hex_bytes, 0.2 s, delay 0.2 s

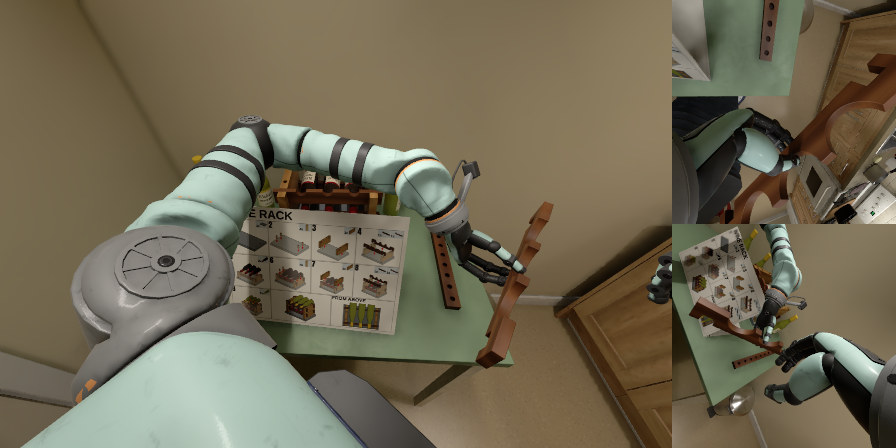R 321 224 94, 13 99 8, -34 -3 94, 28, tips 12 19 105, 20 60 105, 6 60 105. L 264 333 207, 77 3 -64, 1 -100 -3, 10, tips 13 -27 105, 20 -50 105, 5 -50 105. Base. Head 42 46. Camera 639, -1 73 68, 100 2 0

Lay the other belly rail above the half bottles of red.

88995386B7BA79D632A808008008008008008008008008008008007FB800800800FFF800800800800800800800800800800800800800800
